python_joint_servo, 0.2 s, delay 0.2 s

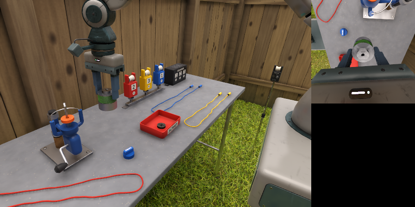R joints 2 44 21 91 -20 48 -67, 611 119 937, 0 0 -100, 100 6 0, 57. Torso joints 565. Camera 185 500 1181, 48 -75 -45, -83 -55 2
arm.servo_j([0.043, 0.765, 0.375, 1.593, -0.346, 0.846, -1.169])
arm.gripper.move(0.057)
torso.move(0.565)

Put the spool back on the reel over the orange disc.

arm.servo_j([-0.058, 0.740, 0.404, 1.421, -0.312, 1.042, -1.111])
arm.gripper.move(0.047)
